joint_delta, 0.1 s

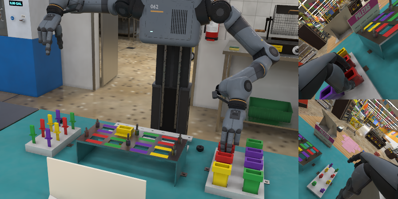R joints -33 83 35 134 70 -64 35, 463 -392 370, 0 0 -100, 100 0 0, 71, tips 17 -13 122, 29 105 124, 6 44 75, -13 40 67. L joints -1 53 -28 110 23 -49 38, 521 310 92, 1 1 -100, -100 7 -1, 30, tips 17 -23 124, 26 -69 125, 6 -69 124, -13 -40 67. Torso joints 841. Base. Camera 1538 260 622, -91 -22 -35, -25 97 4

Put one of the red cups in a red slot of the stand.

R500500500500500500500501t500500500i500500500m500500500r500500500 L500500500500500500500484t501488497i500505499m500504499r500500497 B500500500
